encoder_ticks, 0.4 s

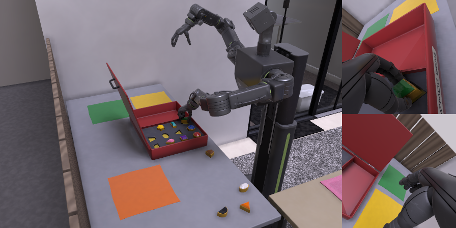R joints 46 109 -8 122 -73 82 -153, 353 -381 437, 0 0 -100, 100 0 0, 81, tips 13 -10 103, 18 89 104, 3 89 105, -11 90 102, -24 88 86. L joints 85 7 -111 104 43 -51 68, 408 -139 74, -1 0 -100, -64 77 1, 25, tips 12 -20 104, 19 -57 105, 6 -58 105, -9 -36 47, -18 -35 43. Torso joints 729. Base. Camera 861 1223 951, -22 -83 -51, -96 27 -2
2575,3292,1956,3433,1221,2976,313,81,13,-10,103,18,89,104,3,89,105,-11,90,102,-24,88,86,3011,2122,788,3230,2540,1466,2824,25,12,-20,104,19,-57,105,6,-58,105,-9,-36,47,-18,-35,43,729,0,0,2048

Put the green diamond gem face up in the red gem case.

2575,3292,1956,3433,1221,2976,313,81,13,-10,103,18,89,104,3,89,105,-11,90,102,-24,88,86,3001,2119,789,3226,2528,1454,2841,10,14,-35,101,19,-50,103,5,-50,103,-9,-35,47,-18,-35,43,729,0,0,2048
